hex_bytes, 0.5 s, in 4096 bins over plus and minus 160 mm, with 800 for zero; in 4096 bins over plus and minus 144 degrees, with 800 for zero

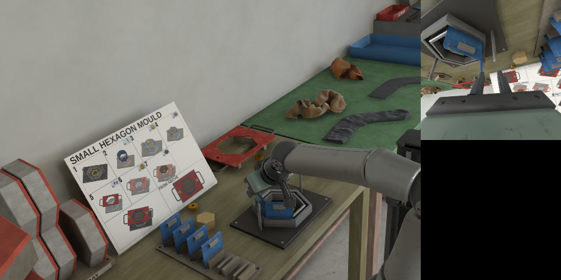R 41 736 1080, -32 76 56, -87 -1 -49, 28. Base. Camera 1660, -5 46 88, 99 11 0

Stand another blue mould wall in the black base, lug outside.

803957787744802720BDA800800800
